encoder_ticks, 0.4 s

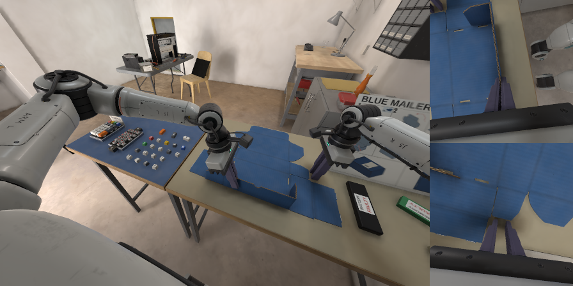R joints 82 21 -84 54 -98 88 -63, 606 -193 12, 0 0 -100, 99 10 0, 20. L joints 96 41 -105 110 -81 60 -25, 425 77 40, 1 -34 -94, -100 0 -1, 3. Torso joints 318. Base. Camera 145 33 474, 68 29 -67, 40 -92 0
2980,2292,1090,2664,934,3049,1327,20,3138,2515,856,3295,1123,2728,1764,3,318,0,0,2048

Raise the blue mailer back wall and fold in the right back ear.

2979,2274,1088,2650,934,3049,1333,20,3124,2507,853,3278,1126,2726,1731,0,318,0,0,2048
